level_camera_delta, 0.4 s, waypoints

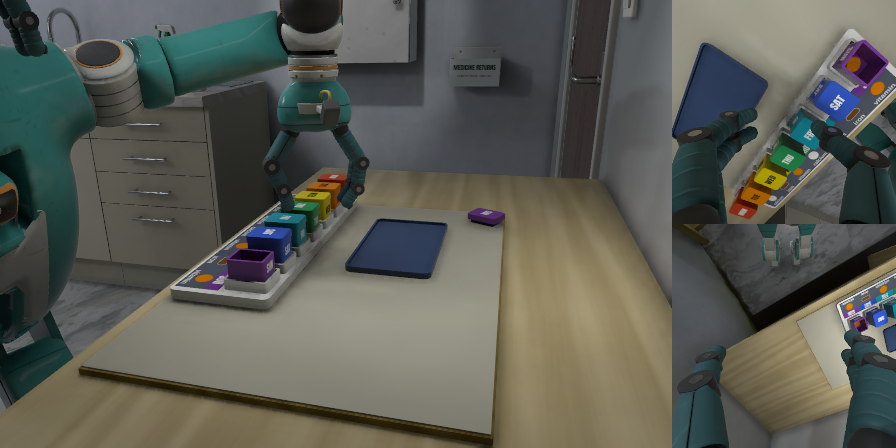R -320 2 468, 0 100 0, 68 0 73, 126, tips 0 -75 146, 12 74 147, -12 74 147. L -30 207 699, -1 100 -1, -97 -1 -23, 59, tips 0 39 146, 12 -37 146, -12 -38 146. Base. Camera 310, -1 33 94, 100 3 0

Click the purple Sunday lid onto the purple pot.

R500500500 L569500539500434500501t500500500i500500500m500500500 B500500500
